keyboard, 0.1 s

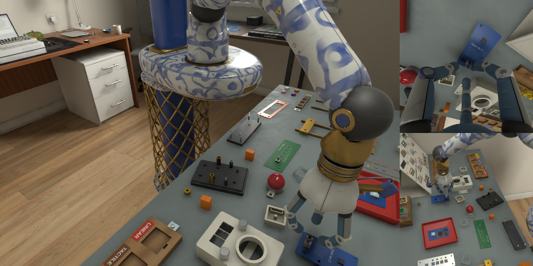R 210 420 294, -1 100 1, -58 0 -81, 33, tips 0 -25 147, 21 12 146, -21 12 147. Base. Camera 480, -1 56 83, 100 2 0

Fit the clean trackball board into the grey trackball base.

> f8
